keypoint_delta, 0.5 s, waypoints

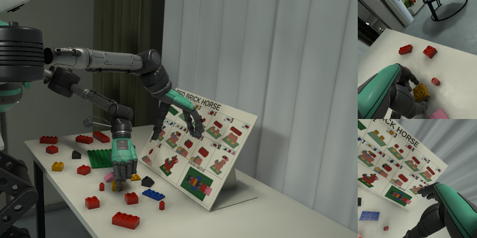R 9 318 982, 0 100 0, 87 0 49, 96, tips 15 -12 123, 21 106 124, 4 106 125, -13 107 122, -28 104 102. L -156 517 1074, 0 100 0, -25 0 97, 27, tips 15 -18 124, 15 -75 125, 6 -44 74, -10 -40 66, -21 -39 60. Camera 537, 2 27 96, 100 -6 0

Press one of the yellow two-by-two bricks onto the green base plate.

R500500500 L500509500498501505500501496t500501500i500500500m500500499r500500500l500500500
